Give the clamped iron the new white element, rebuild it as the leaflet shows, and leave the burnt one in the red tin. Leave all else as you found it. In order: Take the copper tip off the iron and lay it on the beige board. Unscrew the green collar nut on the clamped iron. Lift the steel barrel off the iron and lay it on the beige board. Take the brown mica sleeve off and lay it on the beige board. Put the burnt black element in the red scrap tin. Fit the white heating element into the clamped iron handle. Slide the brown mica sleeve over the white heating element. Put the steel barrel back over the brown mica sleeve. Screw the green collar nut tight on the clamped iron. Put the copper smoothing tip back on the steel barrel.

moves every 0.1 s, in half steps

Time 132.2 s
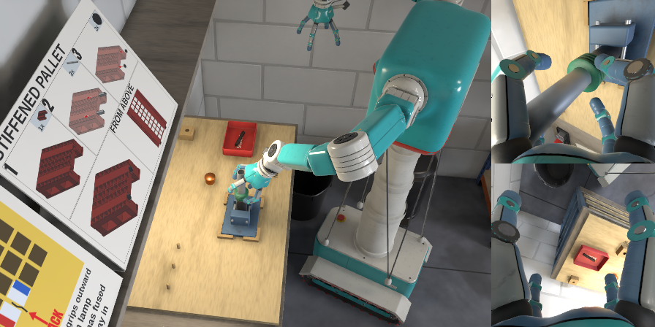C548 R560763625500600500452500412126t500427623i572500623m500572623r428500623e603724681 L497811494449585510573537557064t500539623i539500623m500461623r461500623e560720445

L499466502493486460500
L501468503494486455500
L501466503494486451500
L499460502495484446500
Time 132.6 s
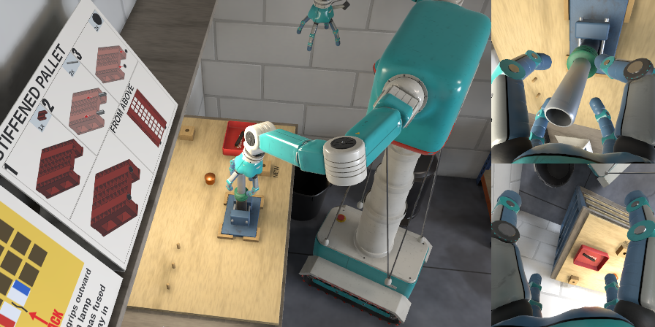C548 R560763625500600500452500412126t500427623i572500623m500572623r428500623e603724681 L496805494475597503576518563064t500539623i539500623m500461623r461500623e557725446

L501448503499480451500
L504434505501474469500
L505430503500470486500
L502434504499474494500
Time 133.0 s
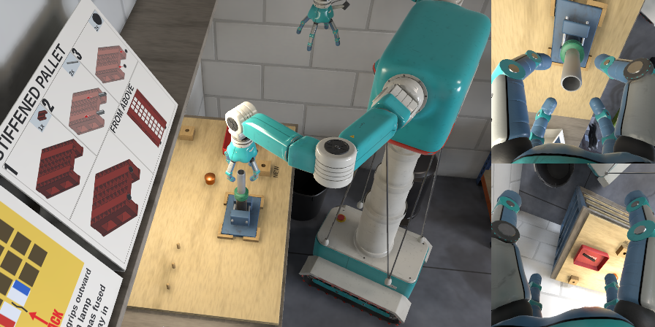C548 R560763625500600500452500412126t500427623i572500623m500572623r428500623e603724681 L497791495500600501563499578064t500539623i539500623m500461623r461500623e552730448

L489452517498480499500m500500501
L470480538499486502500
L454506558500486500500t500498500i497500500m500503500r503500500
L446528570500484500500t500493499i490500498m500510498r510500498
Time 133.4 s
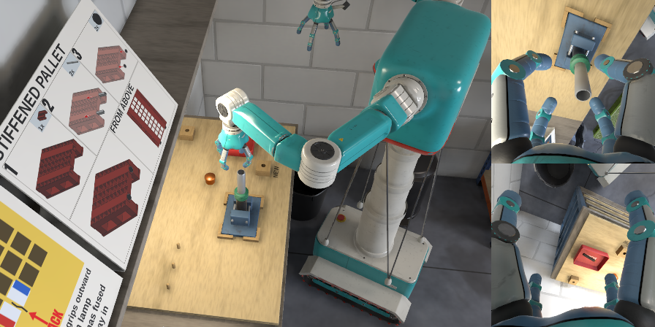C548 R560763625500600500452500412126t500427623i572500623m500572623r428500623e603724681 L489789505500600501553499585062t500538623i538500623m500463623r462500623e544737454

L445542572500480500500t500497499i496500499m500504499r504500499
L449552570500476500500t500500501i501500500m500499500r499500500
L451560566499476502500t500501501i503500501m500497501r497500501
L453566560499476502500
